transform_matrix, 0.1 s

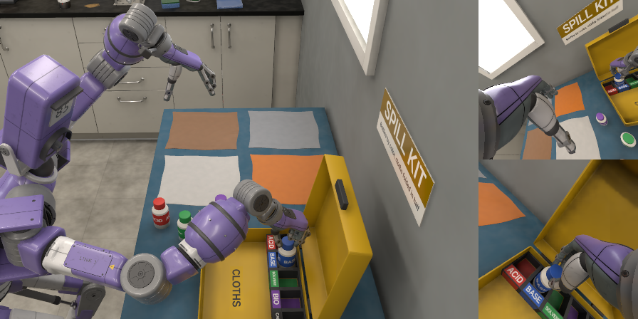R 717 -273 912, 0 0 -100, 100 0 0, 25, tips 16 25 124, 24 65 126, 6 65 125, -10 43 56. L 534 24 1213, 0 0 -100, -100 0 0, 96, tips 15 12 123, 21 -106 124, 4 -106 125, -13 -107 122. Base. Camera 377 -1040 1838, 21 76 -62, 96 -27 0
right matrix: 0.002 1.000 0.003 0.717 1.000 -0.002 0.003 -0.273 0.003 0.003 -1.000 0.912; gripper: 0.025; thumb: 0.016 0.025 0.124; index: 0.024 0.065 0.126; middle: 0.006 0.065 0.125; ring: -0.010 0.043 0.056
left matrix: 0.000 -1.000 0.000 0.534 -1.000 0.000 0.000 0.024 0.000 0.000 -1.000 1.213; gripper: 0.096; thumb: 0.015 0.012 0.123; index: 0.021 -0.106 0.124; middle: 0.004 -0.106 0.125; ring: -0.013 -0.107 0.122
base: 0.000 0.000 0.000

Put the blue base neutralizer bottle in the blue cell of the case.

right matrix: 0.003 1.000 0.002 0.717 1.000 -0.003 0.003 -0.273 0.003 0.002 -1.000 0.906; gripper: 0.010; thumb: 0.018 0.046 0.118; index: 0.022 0.054 0.122; middle: 0.005 0.055 0.122; ring: -0.010 0.042 0.056
